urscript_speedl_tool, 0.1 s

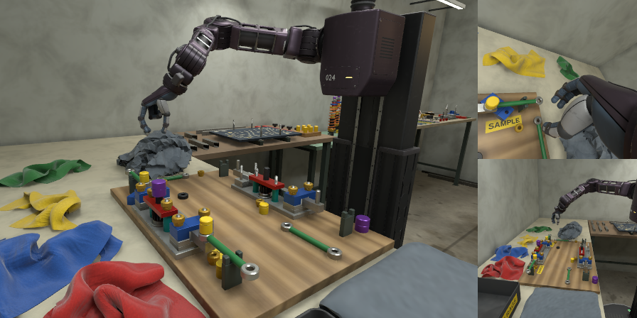R -219 127 790, 0 100 0, -99 0 16, 33, tips 13 16 105, 20 62 105, 5 62 106, -8 33 56, -17 33 50. Base. Camera 319, 1 25 97, 100 -3 0

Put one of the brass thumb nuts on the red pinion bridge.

speedl(in_tool([0.000, 0.001, 0.178, 0.00, 0.00, 0.00]), a=5)
rq_move(150)
set_thumb([0.000, 0.000, 0.000])
set_index([0.000, 0.000, 0.000])
set_middle([0.000, 0.000, 0.000])
set_ring([0.000, 0.000, 0.000])
set_little([0.000, 0.000, 0.000])
set_base([0.000, 0.000, 0.00])
